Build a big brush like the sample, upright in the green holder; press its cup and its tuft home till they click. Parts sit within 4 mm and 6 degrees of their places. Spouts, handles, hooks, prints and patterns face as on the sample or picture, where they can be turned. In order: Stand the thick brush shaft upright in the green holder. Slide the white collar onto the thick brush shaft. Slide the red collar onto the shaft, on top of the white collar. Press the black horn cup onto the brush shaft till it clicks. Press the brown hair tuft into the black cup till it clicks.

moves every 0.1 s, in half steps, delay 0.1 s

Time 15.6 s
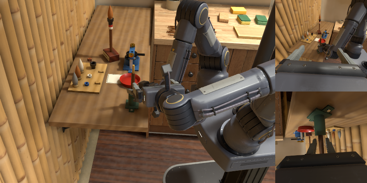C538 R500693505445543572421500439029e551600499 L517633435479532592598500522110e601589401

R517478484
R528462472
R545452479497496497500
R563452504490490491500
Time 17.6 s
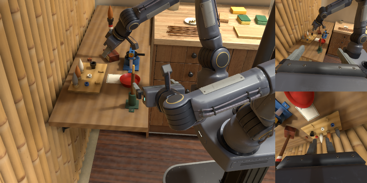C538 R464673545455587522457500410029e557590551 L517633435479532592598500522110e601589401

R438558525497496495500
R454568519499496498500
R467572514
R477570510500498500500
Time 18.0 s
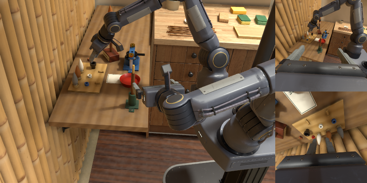C538 R452684549458589519460500408029e545596551 L517633436479532592598500522110e601589401

R485560509
R492542506
R497524503
R499510502
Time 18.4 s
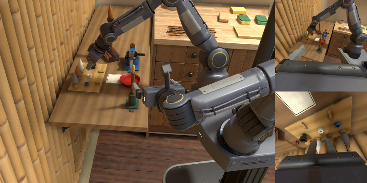C538 R448696551458589518461500408029e538602550 L517633436479532592598500522110e601589401

hold
hold
R499512504
R497524505
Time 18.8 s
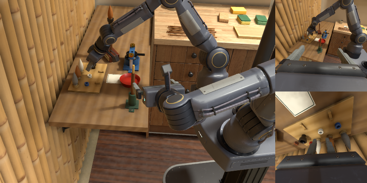C538 R448697551457589518461500408029e537602549 L517633436479532592598500522110e601589401

R494542507
R492552508
R492546506
R495530505
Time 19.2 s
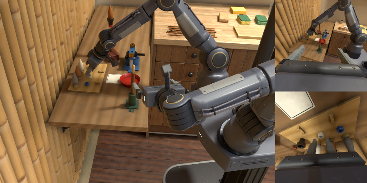C538 R447705551457589518461500408029e533606549 L517633435479532592598500522110e601589401

R497514503
hold
hold
hold
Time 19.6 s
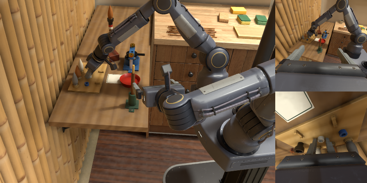C538 R446709552457589518461500408029e531608548 L517633436479532592598500522110e601589401

R501502502498500499471
hold
hold
hold
hold
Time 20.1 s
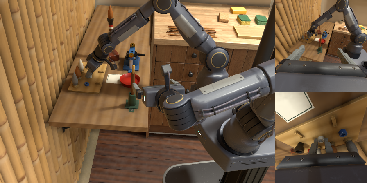C538 R446709552458589518461500408021e531608548 L517633436479532592598500522110e601589401

hold
R501496502
R504488501
R507472498
R511456497
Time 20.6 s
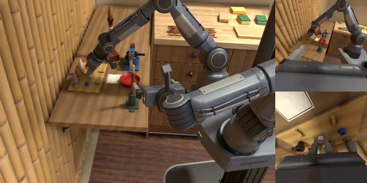C538 R446707552458589518461500408020e531607549 L517633436479532592598500522110e601589401

R519436490500498500500e541464500
R532426481501494498500
R543424470500486500500
R555432454500480500500
